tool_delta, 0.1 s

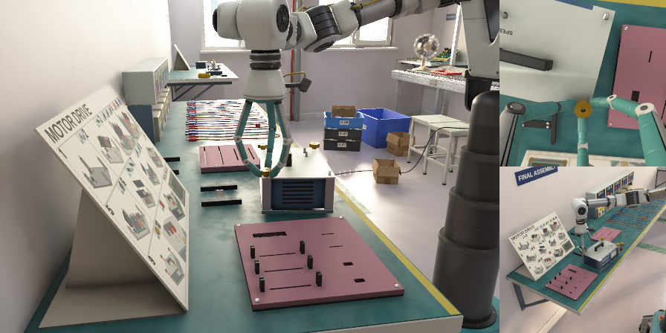R 29 265 759, 0 100 0, -28 0 -96, 19, tips 0 -16 198, 15 8 198, -12 7 198. Base. Camera 361, 0 32 95, 100 1 0

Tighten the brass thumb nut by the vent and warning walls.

R501500499500499493487t500499500i501500500m500501500 B500500500
